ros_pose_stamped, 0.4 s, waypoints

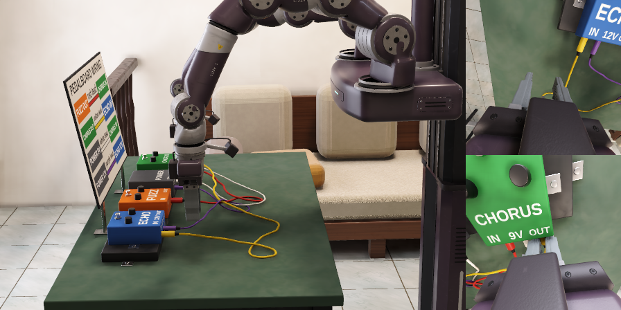R 549 -312 47, 0 0 -100, 0 -100 0, 12. L 486 307 124, 0 0 -100, 0 -100 0, 40. Base. Camera 354 1849 703, 3 -96 -28, -100 -2 -3
right_pose: {position: {x: 0.5490, y: -0.3118, z: 0.0469}, orientation: {x: 1.000, y: 0.000, z: -0.001, w: 0.000}}
right_gripper: {position: 0.0124}
left_pose: {position: {x: 0.4859, y: 0.3068, z: 0.1239}, orientation: {x: -1.000, y: -0.001, z: 0.001, w: 0.000}}
left_gripper: {position: 0.0396}
base: {forward: 0.0000, left: 0.0000, turn_left: 0.000}

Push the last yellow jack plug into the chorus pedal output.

right_pose: {position: {x: 0.5454, y: -0.3127, z: 0.0763}, orientation: {x: 1.000, y: -0.001, z: 0.005, w: -0.001}}
right_gripper: {position: 0.0304}
left_pose: {position: {x: 0.4650, y: 0.3069, z: 0.1718}, orientation: {x: -1.000, y: -0.001, z: 0.001, w: 0.000}}
left_gripper: {position: 0.0496}
base: {forward: -0.0002, left: 0.0000, turn_left: 0.000}
